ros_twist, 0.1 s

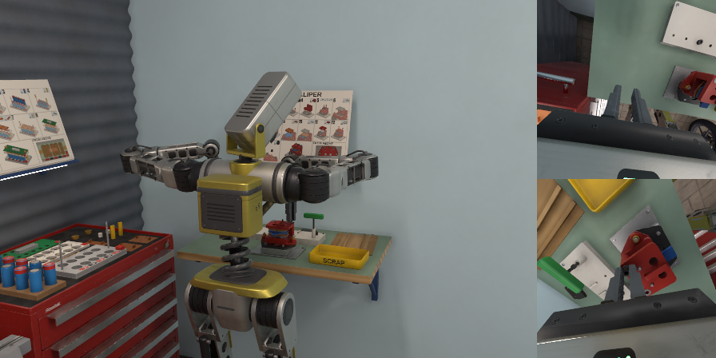R 366 -19 125, 0 0 -100, -93 38 0, 11. L 300 262 181, 14 1 -99, 4 -100 0, 19. Base. Camera -1371 -723 651, 89 41 -20, 41 -91 -1

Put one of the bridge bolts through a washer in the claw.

right_twist: {linear: {x: -0.003, y: 0.001, z: -0.001}, angular: {x: 0.00, y: 0.01, z: -2.05}}
right_gripper: {position: 0.000}
left_twist: {linear: {x: 0.000, y: 0.000, z: 0.000}, angular: {x: 0.00, y: 0.00, z: 0.00}}
left_gripper: {position: 0.019}
cmd_vel: {linear: {x: 0.000, y: 0.000}, angular: {z: 0.00}}
